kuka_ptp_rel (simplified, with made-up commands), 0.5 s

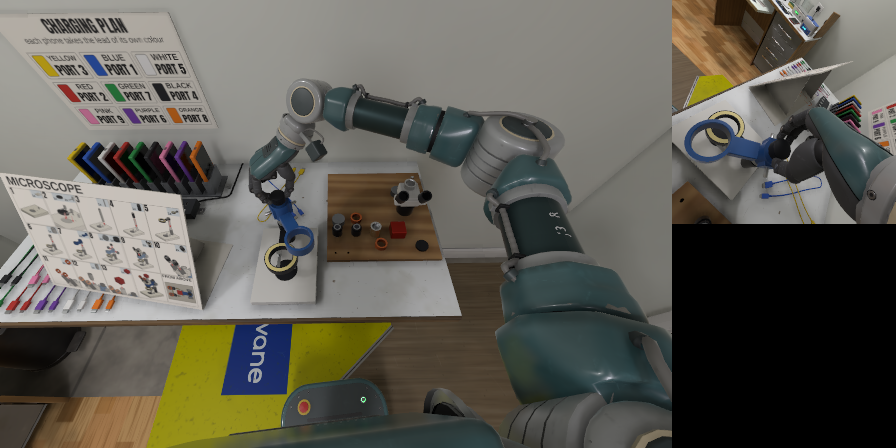R joints 85 23 -88 82 111 -64 -47, 523 81 206, 0 -1 -100, -18 98 -1, 26, tips 14 26 124, 24 68 125, 6 67 124, -10 40 63, -21 39 57. Torso joints 687. Base. Head -6 55. Camera 121 -15 640, 58 -6 -81, -10 -99 -1

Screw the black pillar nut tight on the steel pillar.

PTP_REL {A1 8.29, A2 4.04, A3 -11.17, A4 17.27, A5 -33.10, A6 13.25, A7 68.20}
GRIP(11.1)
SET_thumb({thumb_x -0.3, thumb_y 1.6, thumb_z 0.2})
SET_index({index_x -0.1, index_y -2.1, index_z 0.2})
SET_middle({middle_x 0.8, middle_y -2.3, middle_z -0.2})
SET_ring({ring_x 0.2, ring_y 0.3, ring_z -4.9})
SET_little({little_x -0.3, little_y 0.6, little_z -3.7})
SET_torso({t1 -1.2})
